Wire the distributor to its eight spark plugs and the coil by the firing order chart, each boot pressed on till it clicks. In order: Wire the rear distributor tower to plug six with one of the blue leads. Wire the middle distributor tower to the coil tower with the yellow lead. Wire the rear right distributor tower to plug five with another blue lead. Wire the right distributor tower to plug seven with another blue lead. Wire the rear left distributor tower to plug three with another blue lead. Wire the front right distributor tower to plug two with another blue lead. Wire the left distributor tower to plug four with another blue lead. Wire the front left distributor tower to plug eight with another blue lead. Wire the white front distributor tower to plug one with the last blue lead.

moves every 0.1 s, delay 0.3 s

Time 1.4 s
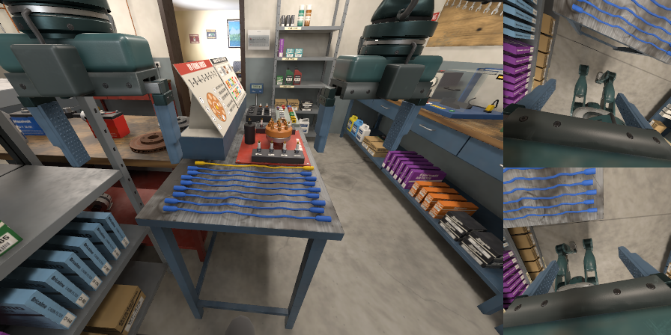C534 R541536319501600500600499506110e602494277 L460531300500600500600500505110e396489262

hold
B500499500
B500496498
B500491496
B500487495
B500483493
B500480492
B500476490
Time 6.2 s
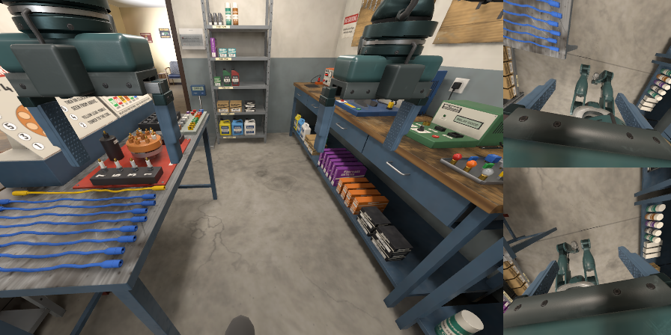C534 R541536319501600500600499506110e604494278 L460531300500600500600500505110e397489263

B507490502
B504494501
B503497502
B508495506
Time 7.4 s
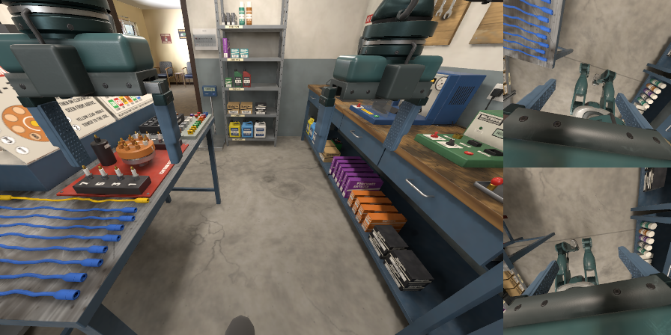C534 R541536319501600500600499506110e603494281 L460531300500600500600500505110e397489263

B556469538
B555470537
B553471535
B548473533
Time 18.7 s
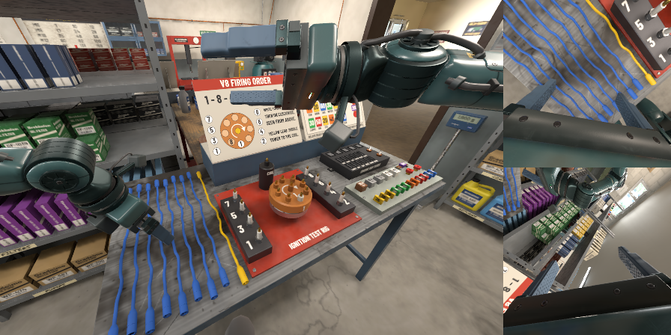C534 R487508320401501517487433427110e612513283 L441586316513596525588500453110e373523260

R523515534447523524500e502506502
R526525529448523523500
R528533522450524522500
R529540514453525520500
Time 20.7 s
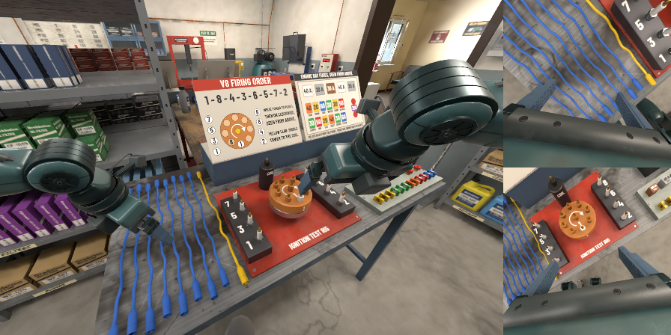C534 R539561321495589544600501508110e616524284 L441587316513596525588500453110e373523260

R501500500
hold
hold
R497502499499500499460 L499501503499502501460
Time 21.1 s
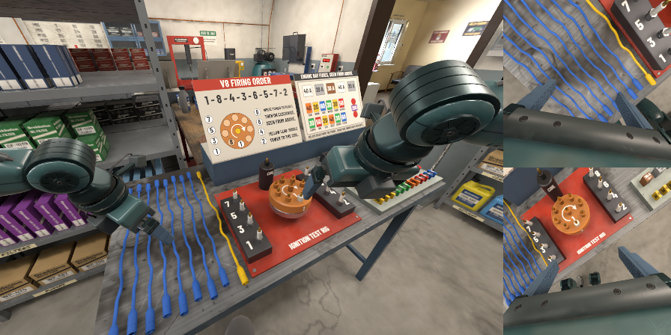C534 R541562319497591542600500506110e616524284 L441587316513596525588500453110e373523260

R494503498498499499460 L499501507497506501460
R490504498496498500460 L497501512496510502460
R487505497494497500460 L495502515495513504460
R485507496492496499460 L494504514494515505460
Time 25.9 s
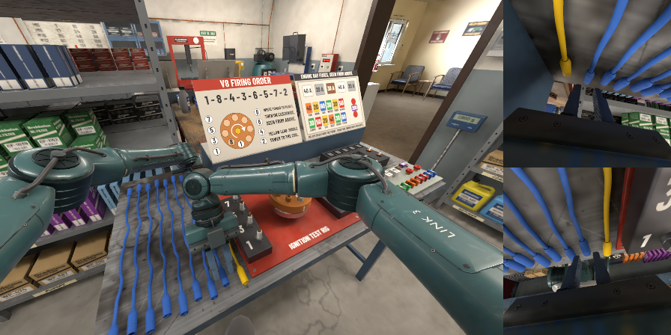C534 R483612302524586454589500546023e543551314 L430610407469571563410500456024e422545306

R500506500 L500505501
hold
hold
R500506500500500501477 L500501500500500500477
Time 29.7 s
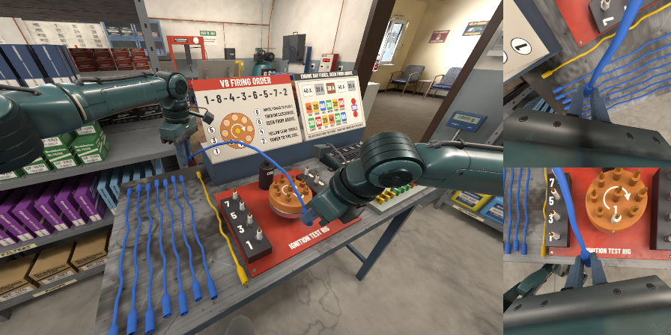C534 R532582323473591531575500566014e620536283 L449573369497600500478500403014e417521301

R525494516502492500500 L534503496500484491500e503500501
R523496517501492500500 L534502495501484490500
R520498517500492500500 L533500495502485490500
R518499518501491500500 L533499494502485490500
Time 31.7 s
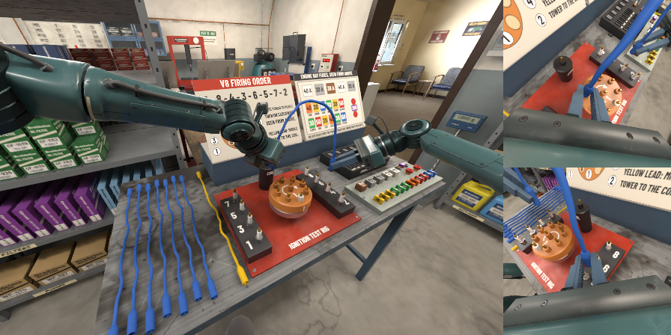C534 R561581377419556520524500597014e612550292 L517570361539573556582500442014e432508300

hold
R500500499500500500500
hold
hold
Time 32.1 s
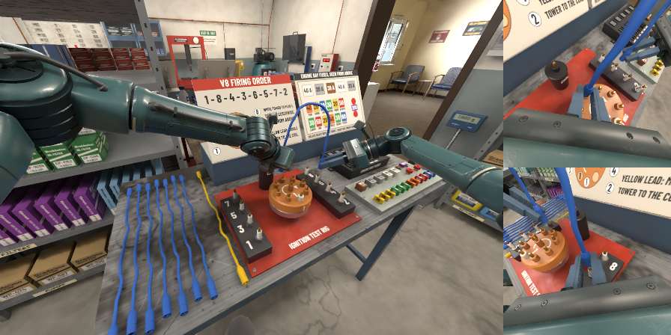C534 R556585381417552519523500597014e609552295 L522575366539571559584500445014e437512302

hold
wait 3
R499508500 L503506501501499500500
R498514499500499501500 L506511501e509502502
R499512499 L505510501
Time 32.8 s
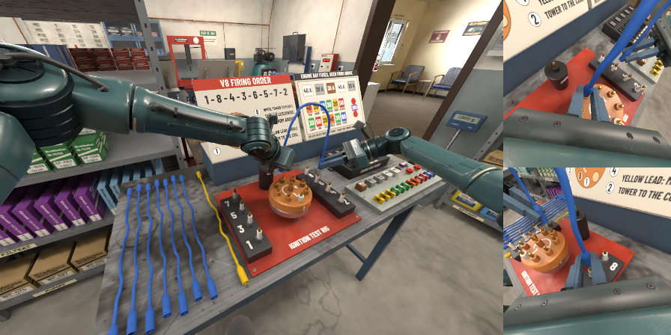C534 R556585381417552519523500597014e609552295 L522575366539571559584500445014e437512302

R500506500 L501505501
R500504500 L500504499
R500504500 L500505499
R500505500 L500506500
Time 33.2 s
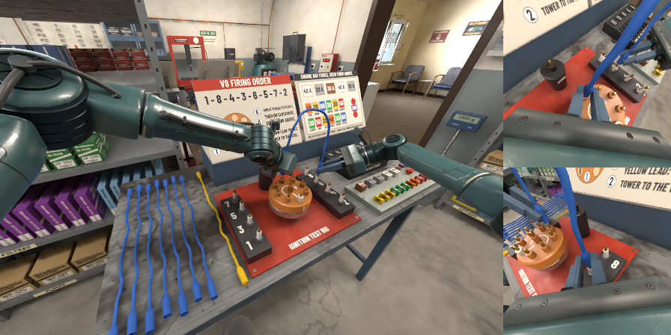C534 R556590381416551519522500598014e608555295 L524580367538571560584500446014e439513303

R500505500 L500505500
hold
R500504500500500499500
hold
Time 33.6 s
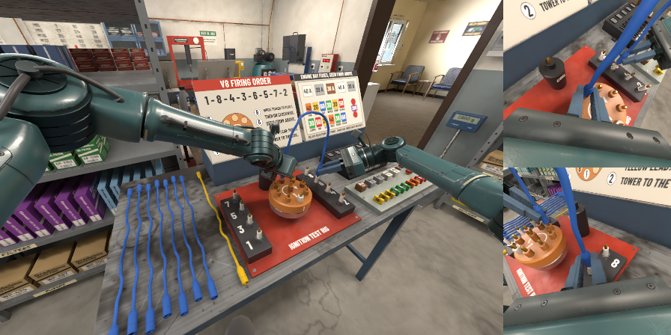C534 R556591381416550519522500598014e608556295 L524581366539570560584500446014e439514303

hold
R500506500 L500505501
R500509501 L500508501
R500513501 L500512501
R500515501 L500515501
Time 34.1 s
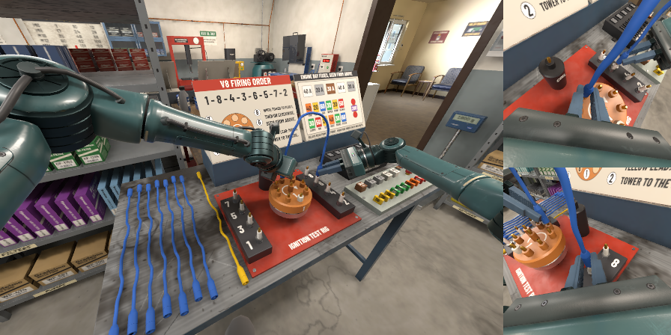C534 R556592381416550519522499598014e608556295 L524581366539570560584500446014e440515304

R500515501 L500515501
L500512501
R500506500 L500505501
R500501500 L500500501
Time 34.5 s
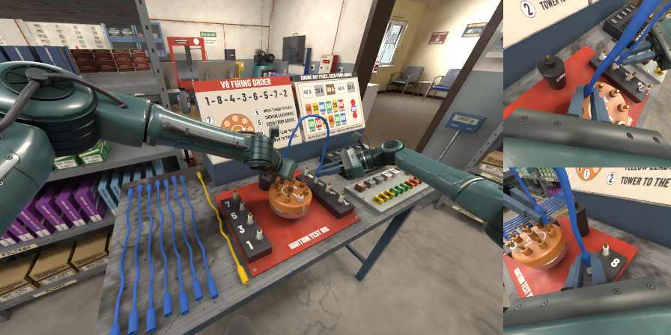C534 R556593381415549520522499598014e608557296 L524583367539569561584500446014e440516305

R500500500 L500499501
hold
hold
hold
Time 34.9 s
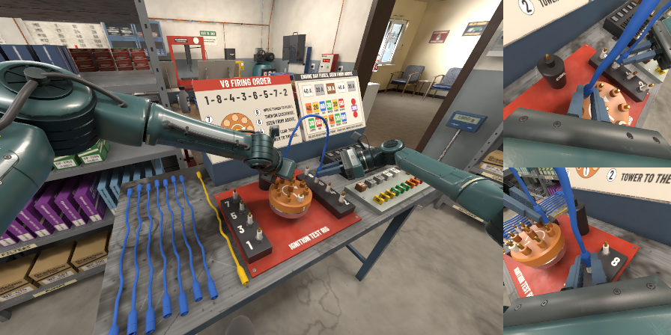C534 R556593380416551519522500598014e608557295 L524583366538570560584500446014e439516304

R500500500500500500510 L499499501500500500510
R500500500500500500509 L499499501501500500509e501496498
hold
L501501499500500500500
hold
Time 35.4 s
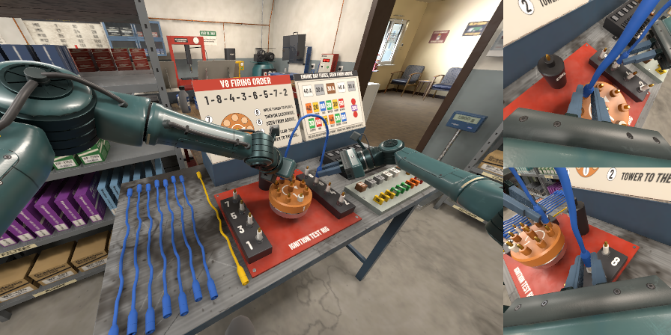C534 R556593381416551519522500598014e608557295 L524583366538571559584500446020e439516304

hold
L500500500
hold
R505497499 L497495496
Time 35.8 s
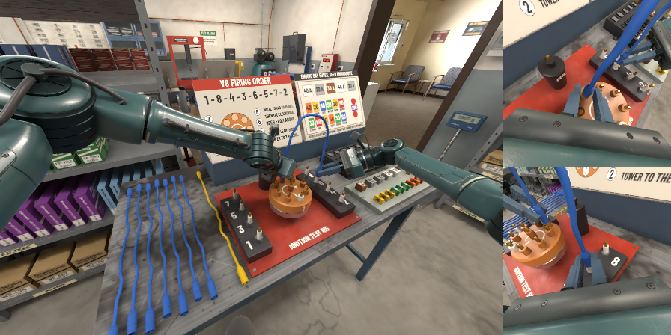C534 R556593381416551519522500598016e608557295 L524583366538570560584500446023e440514303

R513492497 L493486488
R522486494e509489493 L488477480
R530481492 L483469474
R531478490499500498500 L481469473498501501500
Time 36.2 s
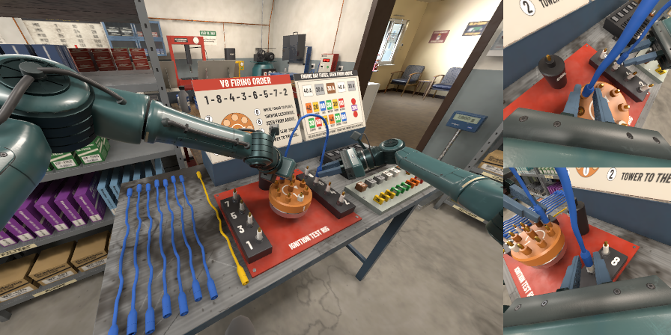C534 R557592380416551519522500598023e609556294 L523581365538570560584500446023e438512302

R526478487498501493500 L481473475496504502500e475479483
R515480485497502488500 L482482481495507504500e478486487
R502484484496502485500 L484491488493508505500
R492489484495503483500 L486499494492510506500
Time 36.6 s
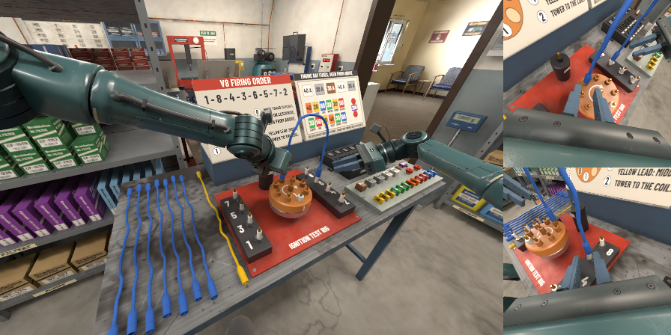C534 R570583377418554519522500597023e614550290 L515568354538572558583500445023e427502295

R487491484494503483500 L487503498492511507500
R484492484494503483500 L487504499492512508500
R482493483495504484500 L487505499492513509500
R480494481495504486500 L485505499492514509500
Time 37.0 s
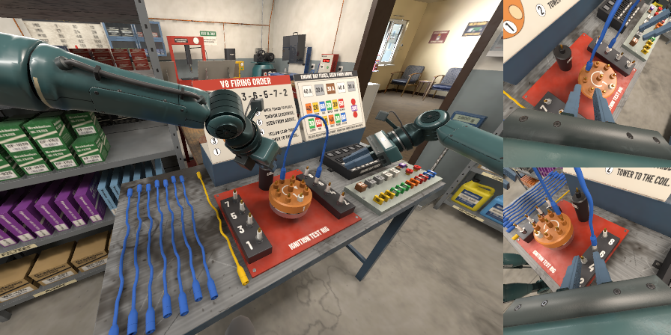C534 R570577370434573518527500596023e619542285 L508565349539580545575500434023e419504294

R480494481495505488500 L484504499493514509500
R480495481495505490500 L483503499494514509500
R481496480496505492500 L482503499495514510500
R481497480497505493500 L481502499495515510500
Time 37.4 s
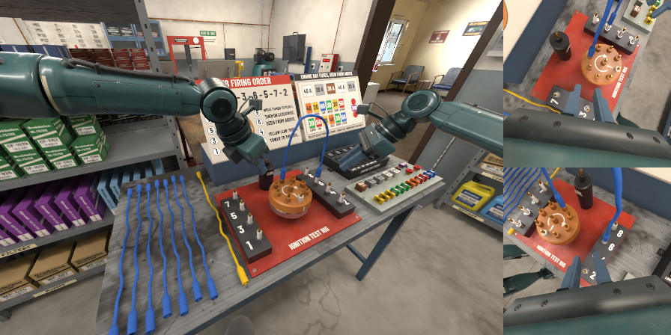C534 R564574363452586516532500595023e619538284 L503567348536589529562500422023e417509296

R481498480497505495500e498491501 L481501500496515510500e503501501
R481499481497506497500 L480500500496515510500e505499501
R481499481498506498500 L480499500497515510500
R481501480498505498500 L480500501498515509500
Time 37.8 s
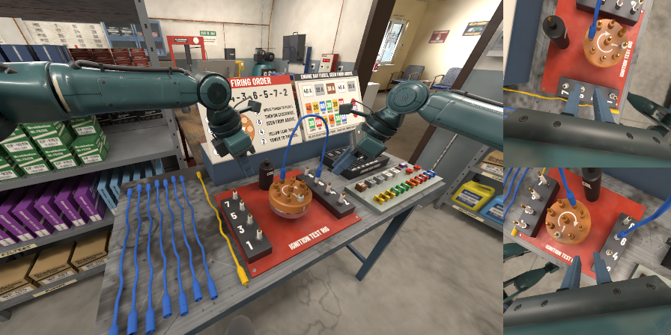C534 R554572353467593515540499591023e618533285 L494568348527596512541500409023e418512298

R481502481499505498500 L479500502498515510500
R481503481499506498500 L479499503499515510500
R481504481498506498500 L480498503499515510500
R480505481498506498500 L479498504500515511500
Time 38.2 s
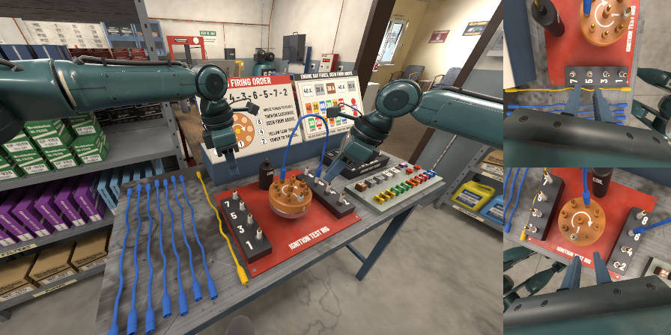C534 R546572344472595516549500587023e617531285 L485567348514599503518500402023e419512299

R480506482497506498500 L480499506501515510500e504495499
R480508482497506497500 L480499507501515510500e504494498
R480509482496506496500e485490513 L481498507502514511500
R480509482496506495500 L481498508503514511500
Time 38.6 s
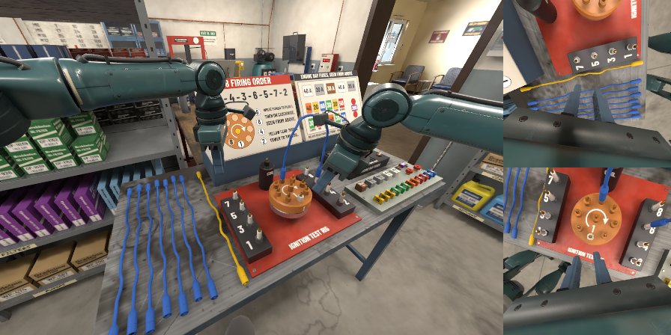C534 R539573337477596516556499583023e615530287 L477567349501600500498500400023e420512299

R479509483496505495500 L482498509503515510500
R479510483495506495500 L482497510503515510500
R479511482495506495500 L483497511504514510500
R479512482495506494500 L483496512505514510500
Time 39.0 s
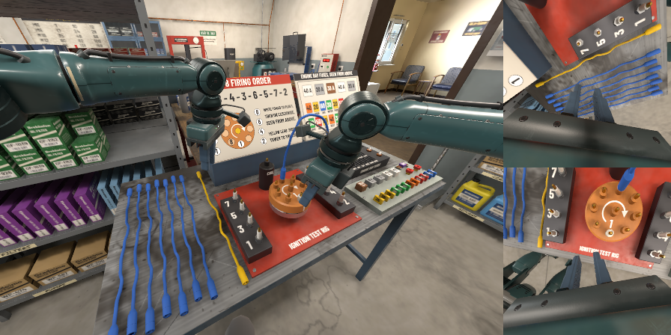C534 R530577329484598514564499577023e609526293 L468566353485599505475501403023e421510298

R480512482496506494500 L484495512505515510500
R480512483496507495500 L485495513506515509500
R479512482496507494500 L486494514506515508500
R479512482496507494500 L486493514507514508500e493493494
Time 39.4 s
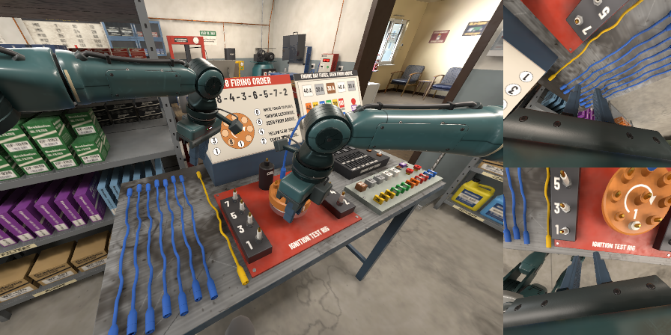C534 R519582320495600507571498570023e595523302 L459564358471594517451500413023e420508297

R479512482497507495500 L486492514507514508500e492492493
R480513481497507495500 L488491514508515508500e490495493
R480513481498507494500 L489491515508515507500e488497492
R479514482499507494500 L489491516508515506500e486498492
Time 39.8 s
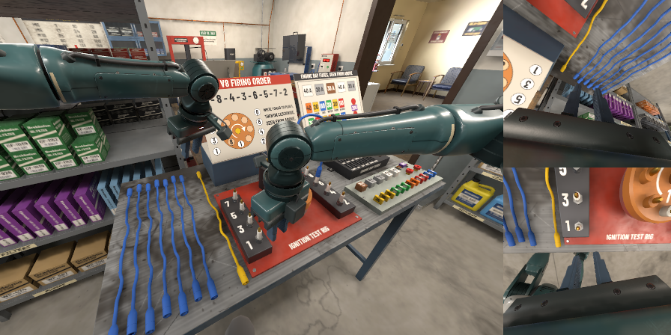C534 R510588311505600502578495562023e581522309 L453562364465588533432500426023e417506294

R480515482499507494500 L489492515508515505500e484499492
R481519482499507495500 L490496514508514505500
R483524483499507496500e467507504 L492502514508513504500
R487526487500505496500e471509503 L494510511506510503500
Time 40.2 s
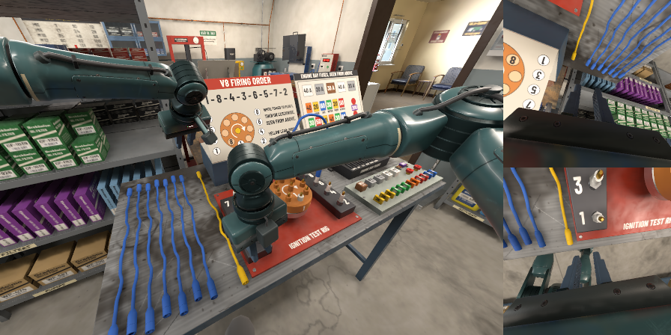C534 R501594303514599499584488553023e565523313 L448558371466579551417500444023e411505291

R492524493500503498500 L496516506503506502500
R497518497 L499514503
R500508499500500500500 L500507501501501500500
hold
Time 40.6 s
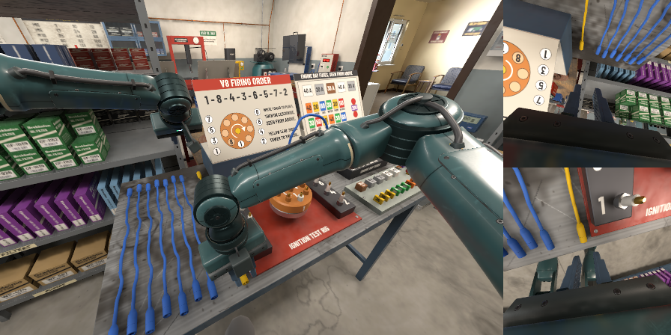C534 R495603297521598497587483546023e555525314 L444559376471572563409500458023e407507290

hold
hold
R500508512500499500497
R499515523
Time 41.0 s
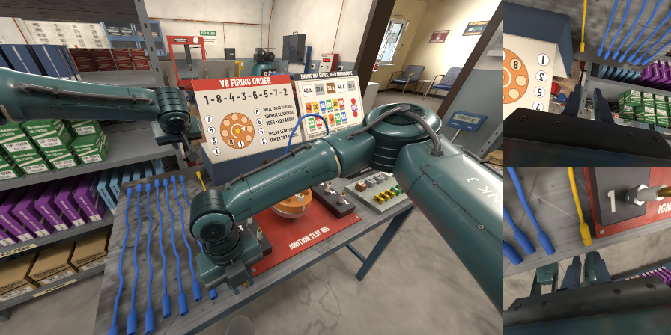C534 R494608296521598497587482545023e552528315 L444563377473570565408500461023e405508290

R499517519
R498515509
R498509503
hold
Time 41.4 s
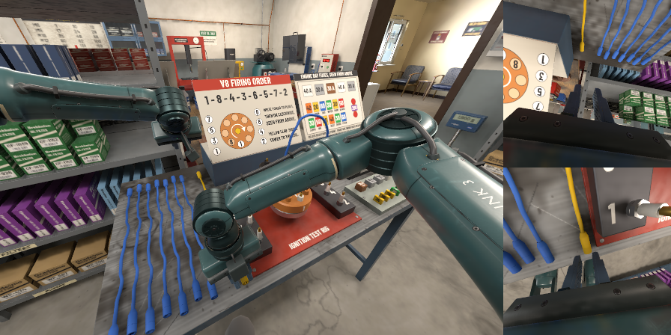C534 R494612302521598497587482546020e553532315 L444563377472570565408500461023e405508290

hold
R500500500500500501492
hold
R500500499500500500500
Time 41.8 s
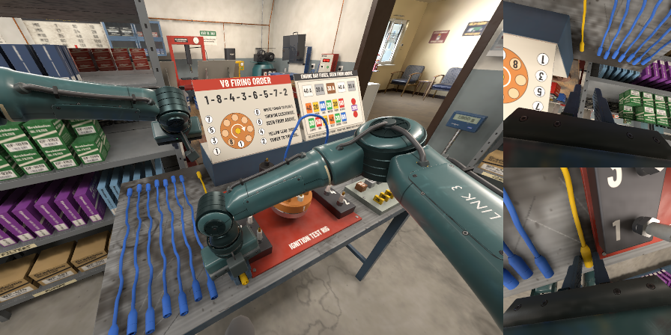C534 R494615303521598497587482546020e552534315 L444562377472570565408500461023e405508290

hold
hold
R498500499
R495500498
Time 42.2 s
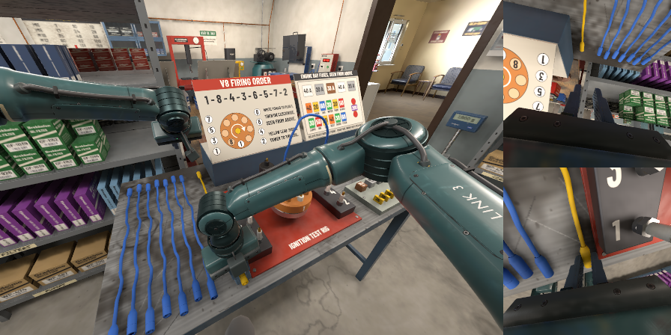C534 R494615303521598497587483546015e552534315 L444563377472570565408500461023e405508290

R494500497
R495500497500500500508
R497499499
hold
